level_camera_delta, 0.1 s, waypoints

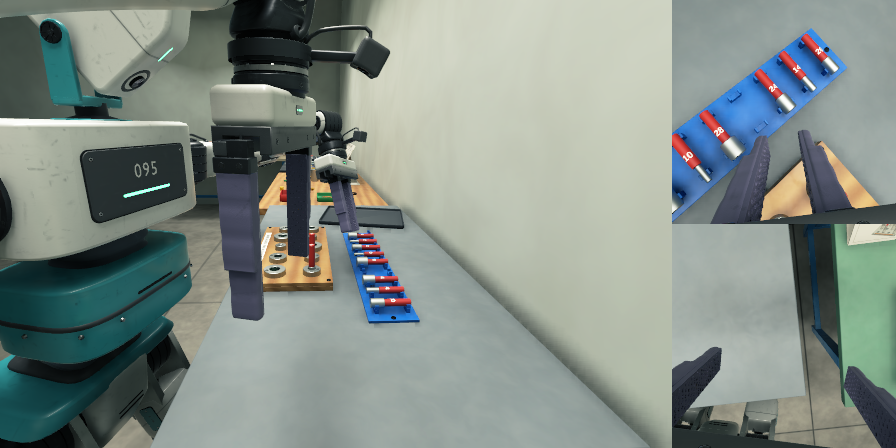R -55 141 311, 0 100 0, -19 0 -98, 128. L 37 234 765, 23 90 -36, -49 -22 -85, 31. Base. Camera 367, 1 29 96, 100 -2 0

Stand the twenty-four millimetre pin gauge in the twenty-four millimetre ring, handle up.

R500500500500500500500 L540510480514481527500 B500500499
